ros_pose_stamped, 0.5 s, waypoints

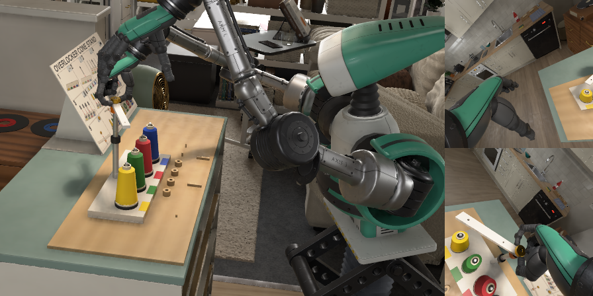R 635 -223 1100, -1 1 -100, 98 20 -1, 6, tips 7 32 108, 29 61 109, 7 45 69, -10 41 61, -21 40 55. L 585 121 1296, 0 -1 -100, -100 0 0, 96, tips 15 12 123, 21 -106 124, 4 -106 125, -13 -107 122, -28 -104 102. Base. Camera 602 1126 1627, -17 -89 -43, -99 15 8
right_pose: {position: {x: 0.6347, y: -0.2230, z: 1.1003}, orientation: {x: -0.634, y: -0.773, z: 0.000, w: 0.007}}
right_gripper: {position: 0.0065}
right_thumb: {thumb_x: 0.0074, thumb_y: 0.0316, thumb_z: 0.1077}
right_index: {index_x: 0.0292, index_y: 0.0613, index_z: 0.1086}
right_middle: {middle_x: 0.0067, middle_y: 0.0447, middle_z: 0.0687}
right_ring: {ring_x: -0.0096, ring_y: 0.0409, ring_z: 0.0611}
right_little: {little_x: -0.0215, little_y: 0.0402, little_z: 0.0550}
left_pose: {position: {x: 0.5846, y: 0.1208, z: 1.2959}, orientation: {x: 0.707, y: -0.707, z: 0.003, w: 0.001}}
left_gripper: {position: 0.0960}
left_thumb: {thumb_x: 0.0151, thumb_y: 0.0120, thumb_z: 0.1231}
left_index: {index_x: 0.0211, index_y: -0.1057, index_z: 0.1242}
left_middle: {middle_x: 0.0040, middle_y: -0.1062, middle_z: 0.1253}
left_ring: {ring_x: -0.0125, ring_y: -0.1069, ring_z: 0.1215}
left_little: {little_x: -0.0281, little_y: -0.1044, little_z: 0.1022}
base: {forward: 0.0000, left: 0.0000, turn_left: 0.000}

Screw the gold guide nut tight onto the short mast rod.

right_pose: {position: {x: 0.6330, y: -0.2233, z: 1.1007}, orientation: {x: -0.636, y: -0.772, z: 0.000, w: 0.003}}
right_gripper: {position: 0.0000}
right_thumb: {thumb_x: 0.0175, thumb_y: 0.0420, thumb_z: 0.1022}
right_index: {index_x: 0.0218, index_y: 0.0518, index_z: 0.1026}
right_middle: {middle_x: 0.0067, middle_y: 0.0447, middle_z: 0.0689}
right_ring: {ring_x: -0.0096, ring_y: 0.0409, ring_z: 0.0616}
right_little: {little_x: -0.0213, little_y: 0.0402, little_z: 0.0554}
left_pose: {position: {x: 0.5835, y: 0.1206, z: 1.2966}, orientation: {x: 0.708, y: -0.707, z: 0.000, w: 0.001}}
base: {forward: -0.0001, left: -0.0002, turn_left: -0.001}
